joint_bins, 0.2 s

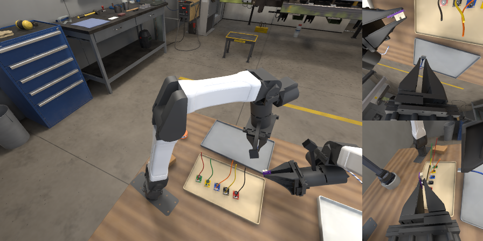R joints 26 25 98 77 23 71, 272 -6 167, -53 76 -37, 84 55 -6, 7. L joints 36 12 79 70 88 41, 339 56 178, 23 -22 -95, -6 97 -24, 11. Camera -95 50 649, 57 43 -70, 61 -80 0

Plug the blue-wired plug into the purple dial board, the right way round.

128 128 128 128 128 128 0 138 105 149 123 128 197 3
